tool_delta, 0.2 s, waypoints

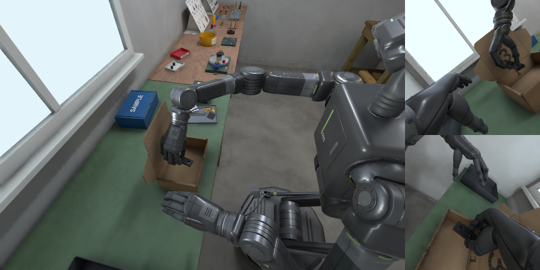R -84 561 389, 1 100 0, -35 1 -94, 20, tips 16 28 124, 21 63 126, 4 62 125, -13 61 122, -28 60 109. L -52 540 201, -52 81 26, 74 58 -34, 96, tips 15 12 123, 21 -106 124, 4 -106 125, -13 -107 122, -28 -103 103. Base. Camera 1489, 0 74 67, 100 0 0

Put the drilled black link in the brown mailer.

R500513518499499501485t498525491i499486495m500494498r501495499l500500500 L500500500500500500500t500500501i500501501m500500500r500500500l500499499 B500500500
